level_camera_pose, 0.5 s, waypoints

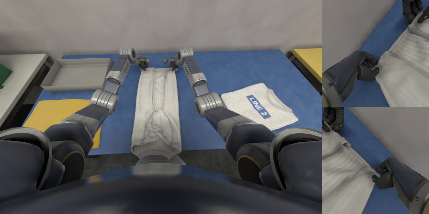R 90 584 625, -1 100 1, -22 -2 97, 0, tips 16 47 119, 15 63 125, 4 62 124, -13 59 122, -27 60 109. L -126 584 630, 1 100 1, -33 2 -95, 0, tips 20 -48 119, 25 -62 125, 5 -60 124, -13 -57 122, -28 -59 110. Base. Head 0 62. Camera 601, 0 88 47, 100 0 0
R522646406499600501478498597000t500500500i500500500m500500500r500500500l500500500 L469646408501600501467502405000t500500500i500500500m500500500r500500500l500500500 B500500500 E500500

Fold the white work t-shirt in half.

R523648405500600500478500597000t504527484i504473489m501487495r501497500l500498500 L468648407500600500467500405000t501474484i494526489m500512495r501504499l500503500 E500499
